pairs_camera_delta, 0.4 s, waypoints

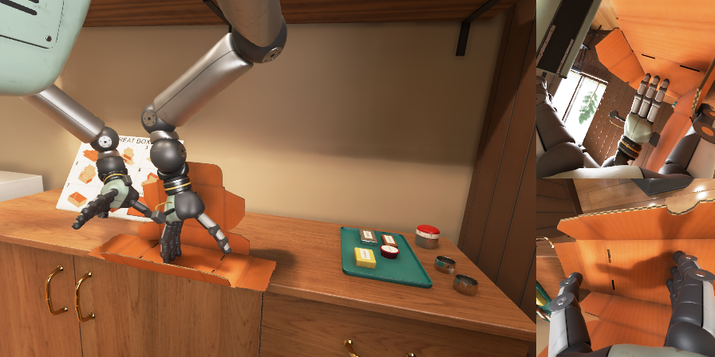R -166 171 649, 24 96 15, -94 19 29, 126, tips 0 -74 145, 23 73 146, 0 73 147, -23 71 147. L -338 114 672, 51 65 -57, 60 20 77, 126, tips 0 103 124, 23 -103 128, 0 -103 128, -23 -103 128. Base. Camera 354, 6 -98 -21

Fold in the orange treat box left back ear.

R: position x=+3 y=+8 z=+2 rotation rx=-1.5 ry=+1.0 rz=-1.9 thumb thumb_x=+0 thumb_y=-1 thumb_z=+0 index index_x=+0 index_y=+0 index_z=+0 middle middle_x=+0 middle_y=+0 middle_z=+0 ring ring_x=+0 ring_y=+5 ring_z=-2 | L: position x=-6 y=+20 z=+50 rotation rx=+0.6 ry=+1.2 rz=-0.3 thumb thumb_x=+0 thumb_y=+0 thumb_z=+1 middle middle_x=+0 middle_y=+0 middle_z=+0 | base forward=+0 left=+0 turn_left=+0.0
